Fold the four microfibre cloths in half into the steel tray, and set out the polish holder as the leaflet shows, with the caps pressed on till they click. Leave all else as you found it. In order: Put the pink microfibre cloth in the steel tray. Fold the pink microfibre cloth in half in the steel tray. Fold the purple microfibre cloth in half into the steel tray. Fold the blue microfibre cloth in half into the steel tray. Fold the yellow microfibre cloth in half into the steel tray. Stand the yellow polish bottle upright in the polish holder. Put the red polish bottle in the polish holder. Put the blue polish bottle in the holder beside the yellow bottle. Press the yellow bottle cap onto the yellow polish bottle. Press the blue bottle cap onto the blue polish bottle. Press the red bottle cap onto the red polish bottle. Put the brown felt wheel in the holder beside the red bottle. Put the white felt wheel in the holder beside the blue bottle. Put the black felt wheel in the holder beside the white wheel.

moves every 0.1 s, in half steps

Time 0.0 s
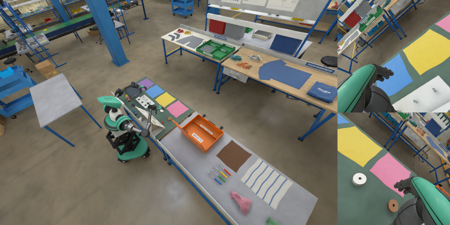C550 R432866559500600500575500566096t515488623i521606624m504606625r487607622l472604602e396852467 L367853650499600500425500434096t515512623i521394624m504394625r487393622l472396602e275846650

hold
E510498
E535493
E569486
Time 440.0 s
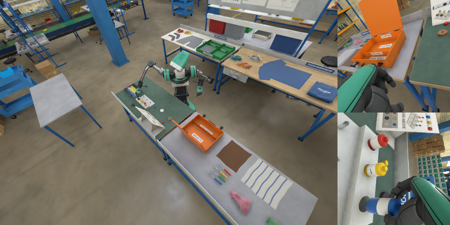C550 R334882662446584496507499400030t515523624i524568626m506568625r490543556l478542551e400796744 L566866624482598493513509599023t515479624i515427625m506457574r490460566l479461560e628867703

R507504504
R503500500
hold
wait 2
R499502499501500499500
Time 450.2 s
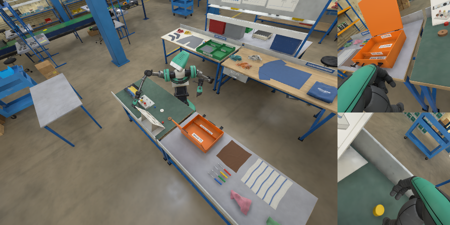C550 R338892611500600501436501423047t515516624i524578625m506578625r490541566l479539560e393800690 L566866624482598493513509599023t515479624i515427625m506457574r490460566l479461560e628867703

R500516497497502500500e498508490
Re500502497
hold
hold
R500500500
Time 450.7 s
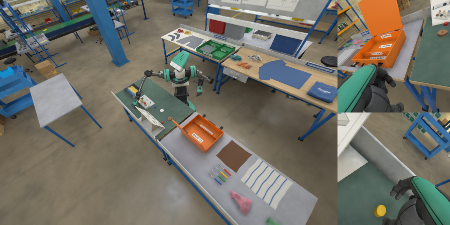C550 R338894610500600499435500424047t515516624i524578625m506578625r490541566l479539560e393801689 L566866624482598493513509599023t515479624i515427625m506457574r490460566l479461560e628867703

hold
Re490508510
Re484516523
Re480522527
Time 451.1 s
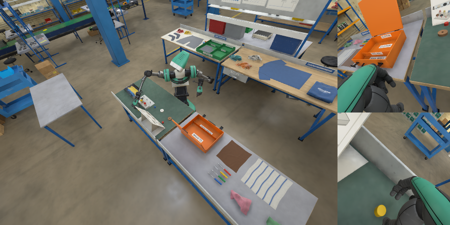C550 R338894610500600499435500424047t515516624i524578625m506578625r490541566l479539560e392803692 L566866624482598493513509599023t515479624i515427625m506457574r490460566l479461560e628867703

Re478528532
Re478530532
Re478536532
Re478540532
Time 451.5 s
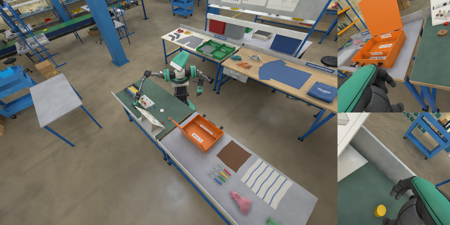C550 R338894610500600500435500424047t515516624i524578625m506578625r490541566l479539560e387809698 L566866624481598493513509599023t515479624i515427625m506457574r490460566l479461560e628867703

R500498500e480542530
Re482544527
Re487542523
R503502500e489540517
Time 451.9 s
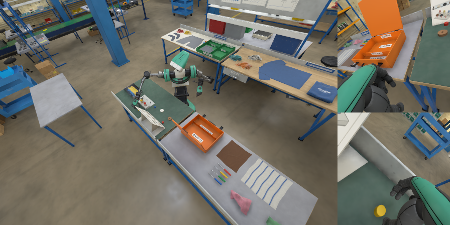C550 R338894610500600499435500424047t515516624i523578625m506578625r490541566l479539560e383819704 L566866624482598494513509599023t515479624i515427625m506457574r490460566l479461560e628867703

Re492534514
R501498499e493534510
Re495532509
hold
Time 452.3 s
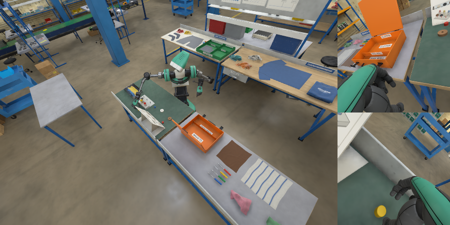C550 R338894610500600500435500424047t515516624i523578625m506578625r490541566l479539560e382826707 L566866624481598494513509599023t515479624i515427625m506457574r490460566l479461560e628867703

Re497518506
hold
R501498499500498500500e497520503
R500500500e497522503
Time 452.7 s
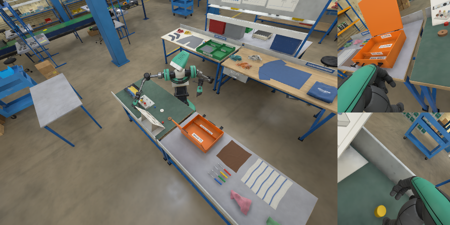C550 R338894611500600500435500424047t515516624i523578625m506578625r490541566l479539560e381829708 L566866624482598493513509599023t515479624i515427625m506457574r490460566l479461560e628867703

Re499516501
hold
Re500512503 Le500498500
hold
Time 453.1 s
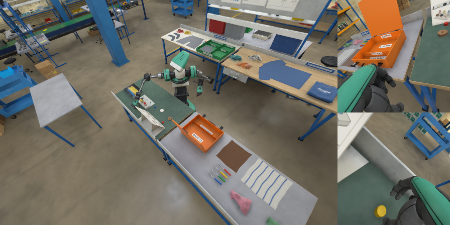C550 R338894610500600500435500424047t515516624i523578625m506578625r490541566l479539560e381832708 L566866624482598493513509599023t515479624i515427625m506457574r490460566l479461560e628867703

Re499512501
Le500500500
R500498500e500514503 Le500496503
Re500514503
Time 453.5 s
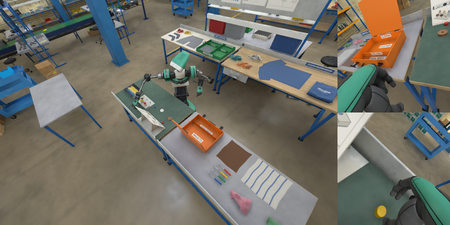C550 R338894610500600500435500424047t515516624i523578625m506578625r490541566l479539560e381834709 L566866623482598493513509599023t515479624i515427625m506457574r490460566l479461560e628867703

hold
hold
hold
R500498500
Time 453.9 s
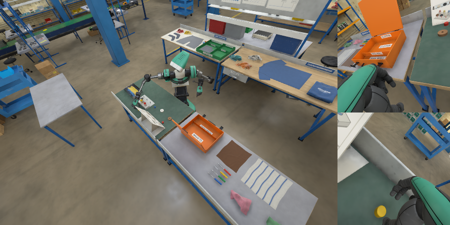C550 R338894610500600500435500424047t515516624i523578625m506578625r490541566l479539560e381835709 L566866624482598494513509599023t515479624i515427625m506457574r490460566l479461560e628867703

hold
hold
R500502500
R500506500
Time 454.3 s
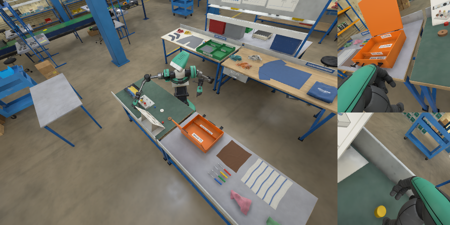C550 R338894610500600500435500424047t515516624i523578625m506578625r490541566l479539560e381835709 L566866624482598493513509599023t515479624i515427625m506457574r490460566l479461560e628867703

R501510501
R501510501
R500510503
R500510503
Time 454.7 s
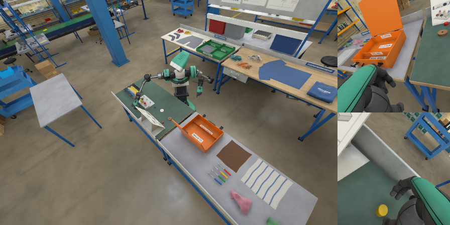C550 R338897611500600500435500424047t515516624i523578625m506578625r490541566l479539560e381835709 L566866624482598493513509599023t515479624i515427625m506457574r490460566l479461560e628867703

R500510500
R500512500
R501512501
R501510501t500502500i500499500m500499500
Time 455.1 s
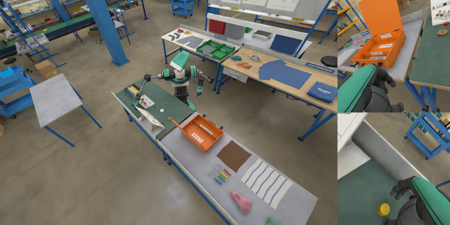C550 R338899611500600500435500424047t515516624i523578625m506578625r490541566l479539560e381836709 L566866624482598493513509599023t515479624i515427625m506457574r490460566l479461560e628867703

R500510500t500507500i500497500m500497500r500500499l500500499
R500512500t500502500i500499500m500499500r500499500l501500500
R500512500t500508499i500496500m500496499r500500498l500500499
R500510500t500497500i500500501m500501500r500500501l500500501
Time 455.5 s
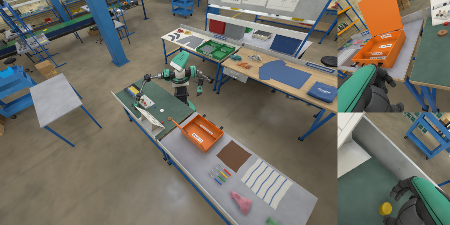C550 R338902611500600500435500424038t515522624i523575625m506575625r490540565l479539559e381836708 L566866624482598493513509599023t515479624i515427625m506457574r490460566l479461560e628867703

R500510500m500501500
R499510501500502503500i500501500r500500501
R500512500
R501512501500500500500
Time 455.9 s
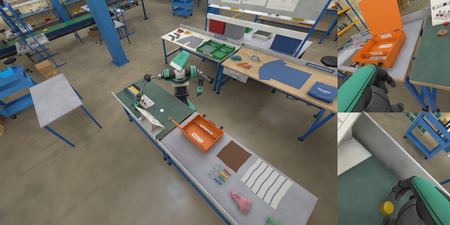C550 R338904611499600500435500424043t515517624i523576625m506576625r490540566l478539560e381836708 L566866624482598493513509599023t515479624i515427625m506457574r490460566l479461560e628867703

R500510500
R500510500
R500510500
R499510501
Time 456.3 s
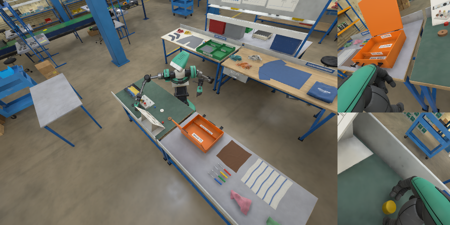C550 R338906611500600500435500424044t515517624i524576625m506576625r490540566l478539560e381836707 L566866624482598493513509599023t515479624i515427625m506457574r490460566l479461560e628867703

R500508500
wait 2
Rt500501500
Rt500505500i500495500m500496500
hold
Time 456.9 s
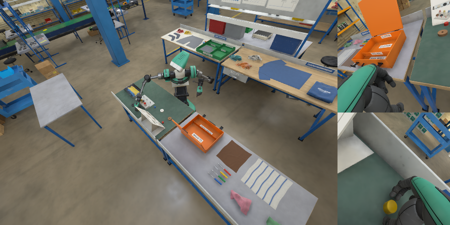C550 R338907611500600500435500424041t515519624i523575625m506576625r490540566l478539560e381836707 L566866624482598493513509599023t515479624i515427625m506457574r490460566l479461560e628867703

Ri500495500m500496500
Rt500503500i500495500m500496500
Rt500503500i500495500m500496500
Ri500495500m500496500
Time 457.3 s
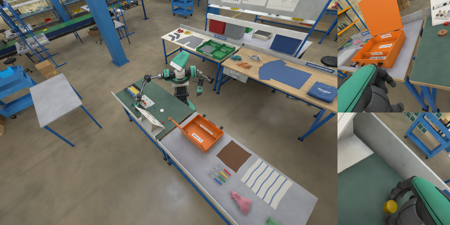C550 R338907611500600500435500424030t515523624i524568625m506570625r490540566l478539560e381836707 L566866624482598493513509599023t515479624i515427625m506457574r490460566l479461560e628867703

Rt500503500i500495500m500496500
Rt499503500i500495500m500496500
Rt499503500i500495500m500496500
Rt500499500i500500499m500496500
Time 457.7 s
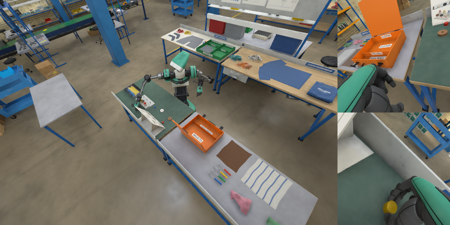C550 R338907611500600500435500424024t515525624i524563626m506565625r490540566l478539560e381836707 L566866624482598493513509599023t515479624i515427625m506457574r490460566l479461560e628867703

Ri500501499m500496500
Rm500496500
Rt500503500i500499500m500501500
Rt501512498i499495499m500498499r500500498l500500498
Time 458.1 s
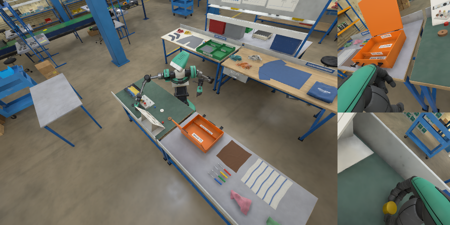C550 R338907611500600500435500424025t515523624i524564625m506562625r490540566l478539560e381836707 L566866624482598493513509599023t515479624i515427625m506457574r490460566l479461560e628867703

Rt501515497i499493499m500496498r500500497l501500497
Rm500494498r500500497
Rt501514497i499492498m500493497r500500497l501501497
Rt501516495i498491497m500492496r500500497
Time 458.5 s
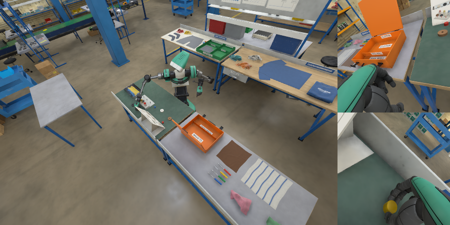C550 R338907611500600500435500424021t515527624i524563625m506563625r490540563l479539557e381836707 L566866624482598493513509599023t515479624i515427625m506457574r490460566l479461560e628867703

Rt501518495i498490497m500491496r500500497l500500498
Rt501520494i498488496m500489496r500500497l500500498
Rt501520494l500500498
Rt501521494r500501497l500501498
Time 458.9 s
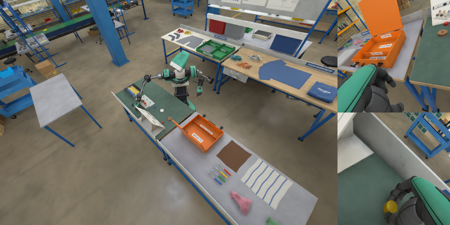C550 R338907611500600500435500424019t515528624i524562625m507562625r490540559l479540554e381836707 L566866624482598493513509599023t515479624i515427625m506457574r490460566l479461560e628867703

Rt501522493i498488496l500501498
R500496500m499489495l500501498
R500492500t502523493r499501499
R501482501t503524492i498487496m499488495r499501499l500501499
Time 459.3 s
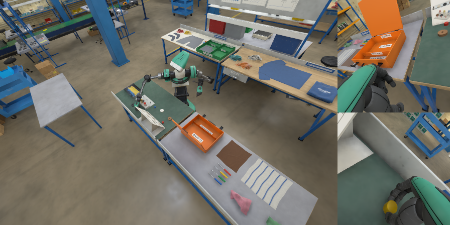C550 R338907611500600500435500424019t514528624i524562625m506562625r490541557l478541552e381836707 L566866624482598493513509599023t515479624i515427625m506457574r490460566l479461560e628867703

R500474503
R499470501r500501499
R500466500t503525491i498487495
R500466500i497486495m500487494r500501499
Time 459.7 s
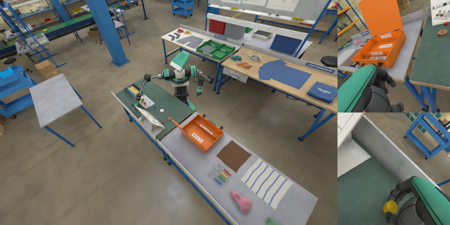C550 R338901611500600500435500424019t515528624i524562625m506562625r490542556l478542551e381835709 L566866624482598493513509599023t515479624i515427625m506457574r490460566l479461560e628867703

R500466500t503526491
R500468503m499487494
R500466506i498485495
R502464507500502500500
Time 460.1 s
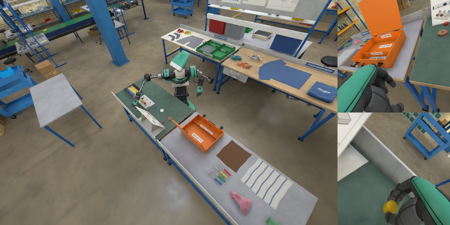C550 R338893611500600500435500424019t515528624i524562625m506561625r490543556l478542551e381835710 L566866624482598493513509599023t515479624i515427625m506457574r490460566l479461560e628867703

R500462508
R500464511
R502464513500502500500
R503468514
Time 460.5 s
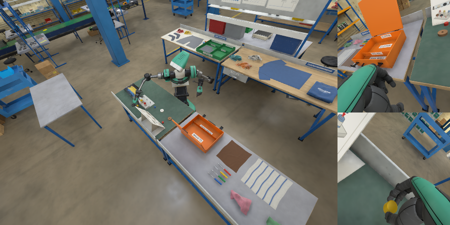C550 R338886614499600500434499425018t515528624i525561625m506561625r490543556l478542551e381834713 L566866624482598493513509599023t515479624i515427625m506457574r490460566l479461560e628867703

R503470517501502499500
R502476518
R503480517500502500500
R505484518
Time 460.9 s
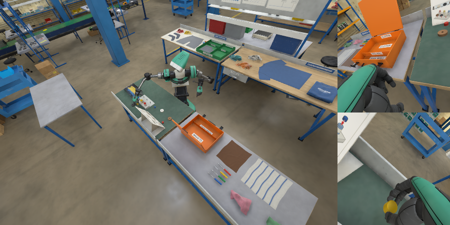C550 R339880617500600500433500426018t515528624i525561625m506561625r490543556l478542551e381834717 L566866624482598493513509599023t515479624i515427625m506457574r490460566l479461560e628867703

R506486522500504500500
R506488525
R508490529500504500500e504506531
R508490532
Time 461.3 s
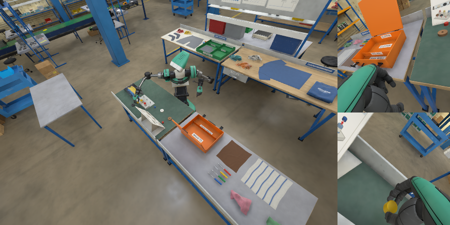C550 R340878623499600500431500428018t515528624i525561625m506561625r490543556l478542551e381834722 L566866624482598494513509599023t515479624i515427625m506457574r490460566l479461560e628867703

R509490534501502499500
R511494535501504499500
R512494534500504500500
R512494534500504500500
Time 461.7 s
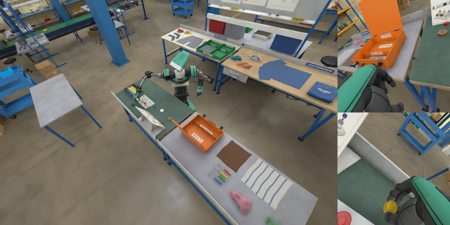C550 R343876630500600500429500430018t515528624i525561625m506561625r490543556l478542551e383834729 L566866624482598494513509599023t515479624i515427625m506457574r490460566l479461560e628867703

R512496534
R511498532500502500500
R511500529500504500500
R512506528i496485494
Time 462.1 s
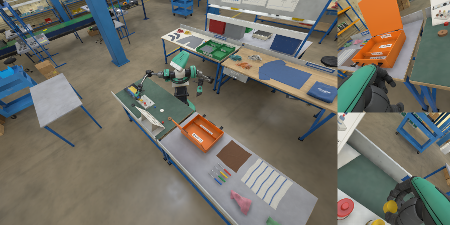C550 R345876637499600500427499431018t515528624i525561625m506561625r490543556l478542551e385833736 L566866624482598493513509599023t515479624i515427625m506457574r490460566l479461560e628867703

R515510528501502499500
R513512526501504499500
R512514525
R511514521
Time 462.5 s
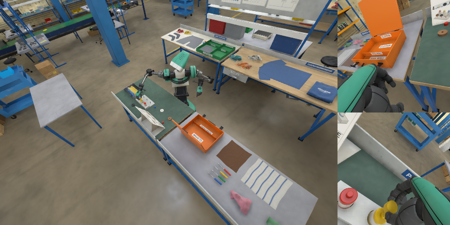C550 R348878642500600500426500433018t515528624i524561625m505561625r490543556l478542551e387833742 L566866624482598493513509599023t515479624i515427625m506457574r490460566l479461560e628867703

R509510514500502500500
R504506507
hold
hold
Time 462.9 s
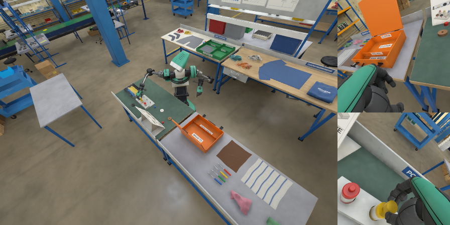C550 R349880644500600500425500434018t515528624i524561625m505561625r490543556l478542551e388833744 L566866624482598493513509599023t515479624i515427625m506457574r490460566l479461560e628867703

hold
R500500500499500499500
R499502501496500496500
R496504502494500495500
R496504502494500495500
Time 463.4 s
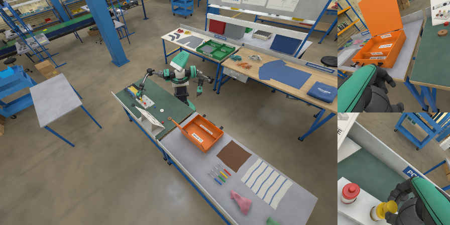C550 R349881644502600498425500434018t515528624i524561625m505561625r490543556l478542551e388834744 L566866624482598493513509599023t515479624i515427625m506457574r490460566l479461560e628867703

R497504500496500496500
R500506500
R500506500
R500504500
